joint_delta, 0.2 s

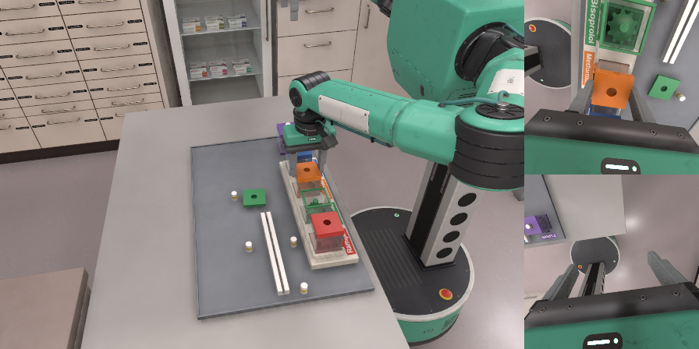R joints 123 61 -93 124 -62 102 -114, 415 -269 317, 0 0 -100, 0 -100 0, 110. L joints 105 49 -110 121 -86 77 -22, 487 209 105, 0 -1 -100, 100 -2 0, 55. Torso joints 665. Base. Camera 709 896 716, -12 -74 -66, -98 19 -3

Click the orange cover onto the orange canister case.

R500498500497500501499500 L495501497500496494499489 T499 B500500500
